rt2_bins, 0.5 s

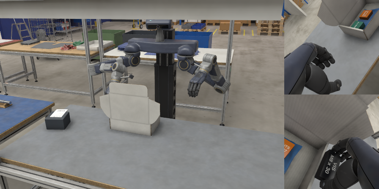R 547 -140 128, 0 0 -100, 100 -2 0, 65, tips 15 7 125, 21 86 125, 4 87 126, -12 80 122, -27 85 109. L 381 327 193, 8 -4 -100, -90 42 -9, 41, tips 16 -19 124, 21 -75 125, 4 -74 125, -12 -75 122, -27 -77 109. Base. Camera 1872 579 793, -86 -34 -37, -36 93 -3

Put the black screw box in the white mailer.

0 133 185 84 129 127 131 121 128 128 128 128 128 128 128 128 128 128 128 128 128 128 128 128 129 128 128 128 128 147 128 128 128 128 128 128 128 128 128 128 128 128 128 128 128 128 128 128
